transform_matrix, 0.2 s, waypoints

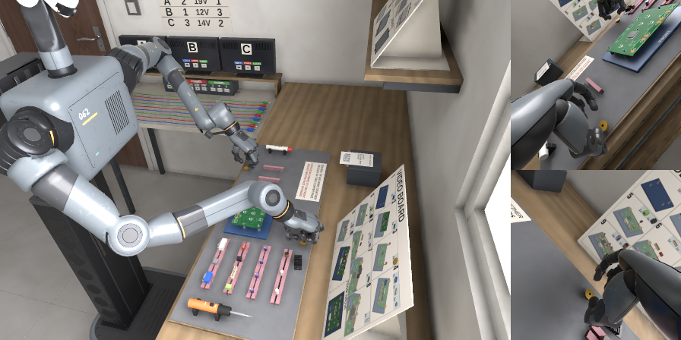R 658 18 837, 0 0 -100, 97 24 0, 16, tips 17 24 108, 26 69 109, 6 44 75, -13 41 67. L 389 340 838, 0 1 -100, -96 27 0, 16, tips 17 -24 108, 26 -69 109, 6 -44 74, -13 -40 67. Base. Camera 752 -691 1653, -24 75 -61, 96 26 -6
right matrix: -0.244 0.970 -0.001 0.658 0.970 0.244 0.001 0.018 0.001 -0.001 -1.000 0.837; gripper: 0.016; thumb: 0.017 0.024 0.108; index: 0.026 0.069 0.109; middle: 0.006 0.044 0.075; ring: -0.013 0.041 0.067
left matrix: -0.271 -0.963 0.005 0.389 -0.963 0.271 0.015 0.340 -0.016 -0.001 -1.000 0.838; gripper: 0.016; thumb: 0.017 -0.024 0.108; index: 0.026 -0.069 0.109; middle: 0.006 -0.044 0.074; ring: -0.013 -0.040 0.067
base: 0.000 0.000 0.000

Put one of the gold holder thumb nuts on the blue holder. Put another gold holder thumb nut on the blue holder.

right matrix: -0.244 0.970 -0.002 0.658 0.970 0.244 0.000 0.017 0.001 -0.002 -1.000 0.826; index: 0.027 0.069 0.109
left matrix: -0.268 -0.963 0.004 0.386 -0.963 0.268 0.013 0.342 -0.013 0.000 -1.000 0.826; gripper: 0.017; thumb: 0.017 -0.023 0.108; index: 0.026 -0.070 0.109; ring: -0.013 -0.040 0.066
